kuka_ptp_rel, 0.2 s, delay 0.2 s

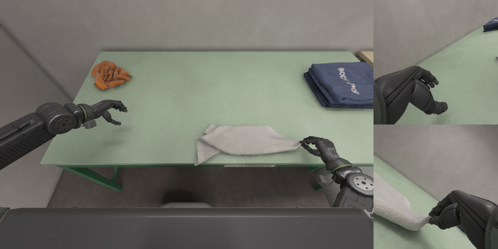R joints -20 16 48 98 92 -52 -65, 384 -480 858, 61 14 -78, 79 0 62, 0, tips 11 33 105, 19 43 106, 4 44 107, -11 39 102, -23 40 92. L joints 6 75 -24 121 65 -31 29, 460 256 942, 10 -37 -92, -95 24 -20, 43, tips 13 -12 105, 18 -67 105, 3 -68 105, -10 -68 102, -23 -70 92. Torso joints 754. Base. Head 0 57. Camera 121 1 1411, 54 0 -84, 0 -100 0

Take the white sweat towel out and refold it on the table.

L: PTP_REL {A1 3.43, A2 -4.34, A3 -3.01, A4 -0.59, A5 -2.63, A6 -2.84, A7 -3.33}
L: GRIP(43.9)
